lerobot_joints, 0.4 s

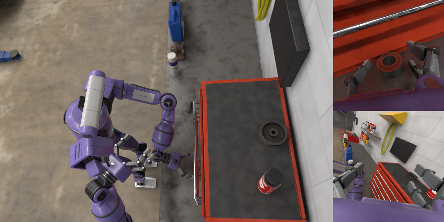R joints 49 68 48 128 -68 78 6, 346 -216 1550, 61 79 -7, 78 -59 20, 128. L joints 88 14 -109 99 -5 -88 -58, 538 -175 949, 92 -24 -31, -25 -97 0, 106. Torso joints 523. Camera 626 -554 2542, -16 43 -89, 99 4 -16
{"right_j1.pos": 48.9, "right_j2.pos": 68.5, "right_j3.pos": 47.9, "right_j4.pos": 128.2, "right_j5.pos": -68.3, "right_j6.pos": 78.5, "right_j7.pos": 6.4, "right_grip.pos": 100, "left_j1.pos": 88.3, "left_j2.pos": 14.4, "left_j3.pos": -109.3, "left_j4.pos": 99.1, "left_j5.pos": -5.1, "left_j6.pos": -88.3, "left_j7.pos": -58.2, "left_grip.pos": 82, "t1.pos": 523.5}

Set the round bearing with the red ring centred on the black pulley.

{"right_j1.pos": 48.9, "right_j2.pos": 68.4, "right_j3.pos": 47.9, "right_j4.pos": 128.2, "right_j5.pos": -68.3, "right_j6.pos": 78.5, "right_j7.pos": 6.3, "right_grip.pos": 100, "left_j1.pos": 87.9, "left_j2.pos": 14.3, "left_j3.pos": -109.4, "left_j4.pos": 97.1, "left_j5.pos": -5.4, "left_j6.pos": -86.2, "left_j7.pos": -57.9, "left_grip.pos": 82, "t1.pos": 523.5}
